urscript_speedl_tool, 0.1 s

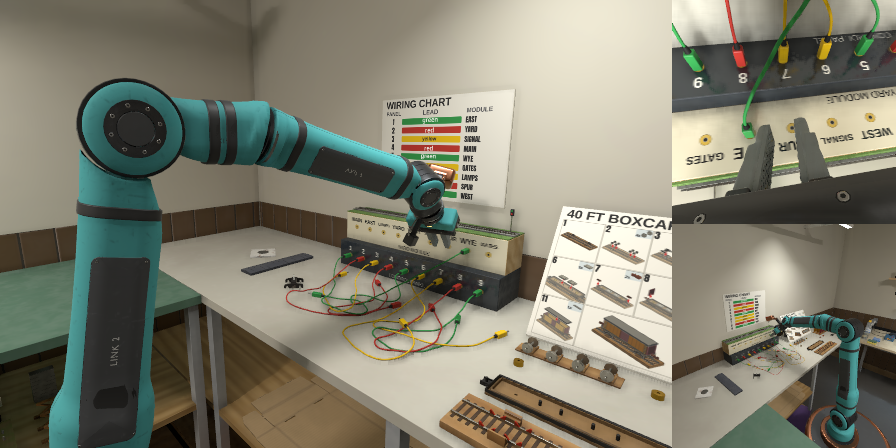R 266 257 961, 40 71 58, -83 1 56, 21. Camera 417, 0 21 98, 100 0 0

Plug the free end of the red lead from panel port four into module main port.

speedl(in_tool([0.056, 0.144, 0.033, -0.48, 0.02, -0.46]), a=5)
rq_move(207)
